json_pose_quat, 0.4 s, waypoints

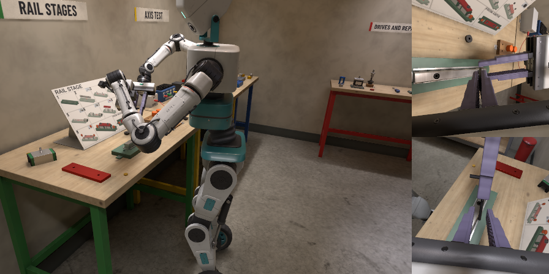R 399 -4 150, 0 71 -71, 100 0 0, 27. L 400 35 176, 0 -71 -71, 0 -71 71, 5. Base. Camera -37 1278 588, 7 -92 -38, -99 -9 5
{"right": {"position": [0.399, -0.004, 0.150], "rotation": [0.272, -0.653, -0.653, -0.270], "gripper": 0.027}, "left": {"position": [0.400, 0.035, 0.176], "rotation": [0.383, 0.924, 0.000, -0.001], "gripper": 0.005}, "base": [0.000, 0.000, 0.000]}

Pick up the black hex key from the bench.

{"right": {"position": [0.400, -0.044, 0.176], "rotation": [0.264, -0.656, -0.656, -0.265], "gripper": 0.028}, "left": {"position": [0.399, 0.035, 0.176], "rotation": [0.382, 0.924, 0.000, -0.001], "gripper": 0.000}}
